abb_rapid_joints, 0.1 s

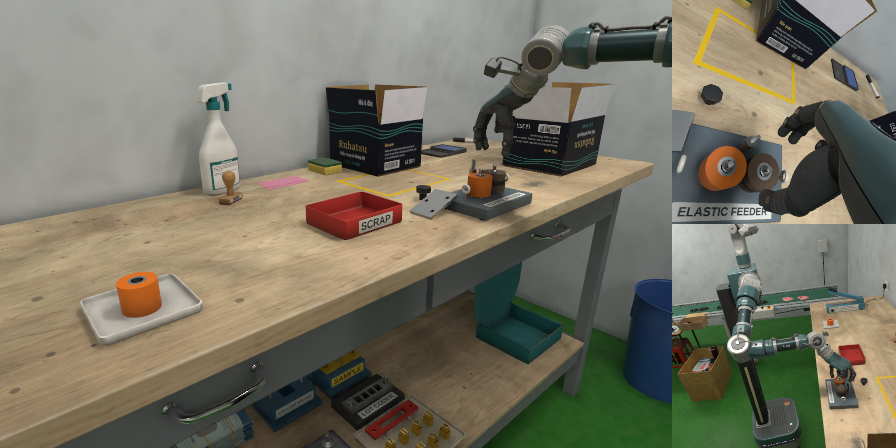R joints -31 56 26 105 37 -58 37, 395 -527 133, -1 -2 -100, 85 -53 0, 63, tips 15 8 125, 24 86 125, 6 86 125, -10 40 66, -22 39 60. Torso joints 915. Base. Camera 47 443 317, 60 -72 -35, -77 -63 -2
MoveAbsJ [-31.0,55.9,25.7,104.9,37.1,-57.9,37.0], vmax, fine, tool0;
g_MoveTo 63.5;
Set_thumb [15.2,7.6,124.7];
Set_index [23.7,86.3,125.4];
Set_middle [5.9,85.9,125.1];
Set_ring [-10.1,39.9,66.3];
Set_little [-21.6,39.0,59.6];
Set_torso [914.8];
Set_base [0.0,0.0,0.0];

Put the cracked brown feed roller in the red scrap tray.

MoveAbsJ [-30.8,54.6,26.0,103.1,37.3,-57.0,37.5], vmax, fine, tool0;
g_MoveTo 64.3;
Set_thumb [15.4,6.9,124.6];
Set_index [23.7,86.6,125.4];
Set_middle [5.8,86.2,125.1];
Set_ring [-9.4,40.1,65.9];
Set_little [-21.2,38.4,59.5];
